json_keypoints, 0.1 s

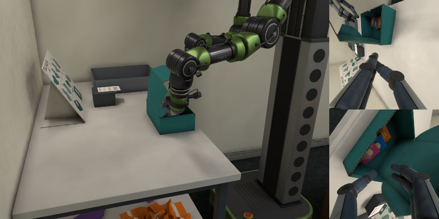R 507 -57 929, 61 30 -73, 44 64 63, 30, tips 0 -25 145, 12 23 146, -12 23 146. L 636 271 965, 2 -76 -64, -1 64 -77, 0, tips 0 -19 141, 12 -22 158, -12 -22 158. Base. Camera 932 1227 1375, -26 -89 -38, -96 28 0
{"right": {"points": [434.2, -93.4, 1017.3, 496.4, -73.5, 913.6, 518.5, -41.3, 945.2], "thumb": [0.0, -24.6, 144.8], "index": [11.5, 23.0, 146.3], "middle": [-11.5, 22.6, 146.5]}, "left": {"points": [634.6, 362.7, 1042.2, 636.3, 277.4, 957.3, 636.5, 264.5, 972.6], "thumb": [0.0, -19.5, 140.9], "index": [11.5, -22.2, 157.7], "middle": [-11.5, -22.0, 157.7]}, "base": [0.0, 0.0, 0.000]}

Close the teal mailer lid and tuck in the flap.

{"right": {"points": [412.0, -68.2, 1010.8, 487.4, -41.5, 917.9, 513.9, -25.9, 957.4], "thumb": [0.0, -24.5, 144.8], "index": [11.5, 23.1, 146.2], "middle": [-11.5, 22.4, 146.3]}, "left": {"points": [651.3, 358.7, 1042.4, 653.4, 273.6, 957.3, 653.6, 260.6, 972.6], "thumb": [0.0, -30.8, 132.5], "index": [11.5, -17.6, 156.7], "middle": [-11.5, -18.1, 157.5]}}
